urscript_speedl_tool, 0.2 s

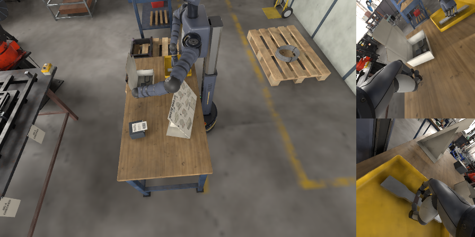R -78 1273 1358, 0 100 0, 13 0 -99, 11, tips 18 29 107, 17 64 108, 6 45 62, -10 43 56, -22 42 51. L -345 1113 885, 0 100 0, 29 0 -96, 0, tips 34 -65 101, 20 -42 63, 5 -41 64, -10 -37 59, -22 -38 54. Base. Camera 1280, -5 85 52, 100 6 0

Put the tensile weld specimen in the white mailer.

speedl(in_tool([0.000, -0.003, -0.041, 0.00, 0.00, 0.00]), a=5) # right
rq_move(255) # right
set_thumb([0.000, 0.000, 0.000]) # right
set_index([0.000, 0.000, 0.000]) # right
set_middle([0.000, 0.000, 0.000]) # right
set_ring([0.000, 0.000, 0.000]) # right
set_little([0.000, 0.000, 0.000]) # right
speedl(in_tool([0.000, 0.000, 0.000, 0.00, 0.00, 0.00]), a=5) # left
rq_move(255) # left
set_thumb([0.000, 0.000, 0.000]) # left
set_index([0.000, 0.000, 0.000]) # left
set_middle([0.000, 0.000, 0.000]) # left
set_ring([0.000, 0.000, 0.000]) # left
set_little([0.000, 0.000, 0.000]) # left
set_base([0.000, 0.000, 0.00])
